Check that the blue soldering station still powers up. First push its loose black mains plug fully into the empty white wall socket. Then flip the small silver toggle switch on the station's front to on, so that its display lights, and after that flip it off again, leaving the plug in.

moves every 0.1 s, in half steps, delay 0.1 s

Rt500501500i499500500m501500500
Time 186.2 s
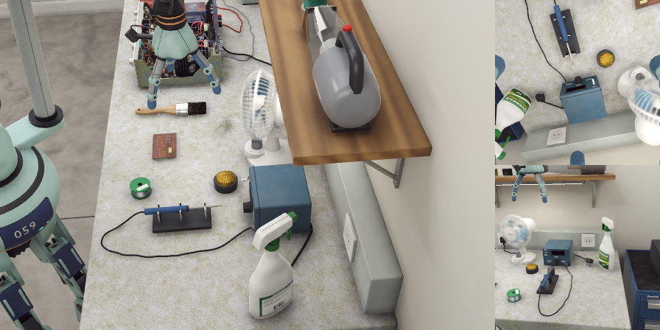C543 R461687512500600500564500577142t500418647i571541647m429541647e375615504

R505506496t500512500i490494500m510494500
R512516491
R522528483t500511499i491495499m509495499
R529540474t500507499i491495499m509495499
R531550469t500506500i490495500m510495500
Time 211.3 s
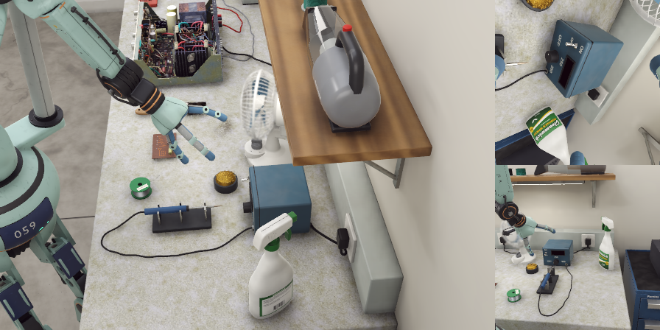C543 R471734518570571488570429488142t500418647i571541647m429541647e382617509

hold
hold
hold
hold
hold
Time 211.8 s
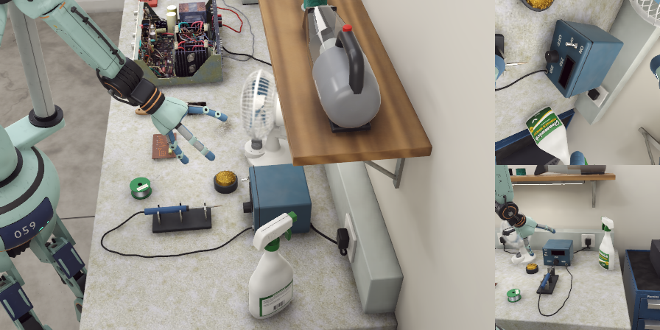C543 R471734518570571488570429488142t500418647i571541647m429541647e382617509

done
